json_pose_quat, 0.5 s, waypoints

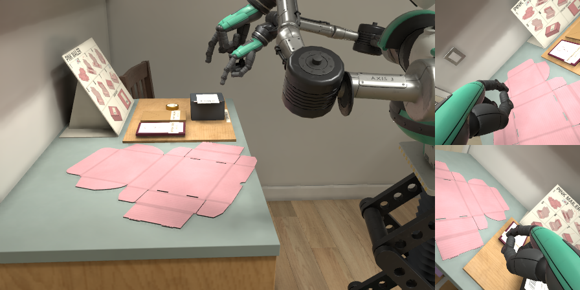R 517 -337 1035, 6 6 -100, 90 43 8, 0, tips 33 78 95, 29 110 122, 5 40 64, -10 37 59, -22 37 54. L 505 -31 1155, 0 0 -100, -100 0 0, 0, tips 32 -78 94, 29 -110 121, 5 -40 64, -10 -38 59, -22 -37 55. Base. Camera 381 1004 1347, 14 -92 -36, -99 -16 1
{"right": {"position": [0.517, -0.337, 1.035], "rotation": [0.009, 0.534, 0.844, 0.042], "gripper": 0.000, "thumb": [0.033, 0.078, 0.095], "index": [0.029, 0.110, 0.122], "middle": [0.005, 0.040, 0.064], "ring": [-0.010, 0.037, 0.059], "little": [-0.022, 0.037, 0.054]}, "left": {"position": [0.505, -0.031, 1.155], "rotation": [0.000, 0.707, -0.707, -0.001], "gripper": 0.000, "thumb": [0.032, -0.078, 0.094], "index": [0.029, -0.110, 0.121], "middle": [0.005, -0.040, 0.064], "ring": [-0.010, -0.038, 0.059], "little": [-0.022, -0.037, 0.055]}, "base": [0.000, 0.000, 0.000]}

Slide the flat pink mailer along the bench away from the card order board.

{"right": {"position": [0.566, -0.234, 0.977], "rotation": [0.026, 0.430, 0.900, 0.060], "thumb": [0.033, 0.079, 0.095], "ring": [-0.010, 0.037, 0.058], "little": [-0.021, 0.037, 0.055]}, "left": {"position": [0.510, -0.022, 1.146], "rotation": [0.001, 0.695, -0.719, 0.001], "thumb": [0.033, -0.078, 0.094], "index": [0.029, -0.109, 0.122], "ring": [-0.010, -0.037, 0.059]}}
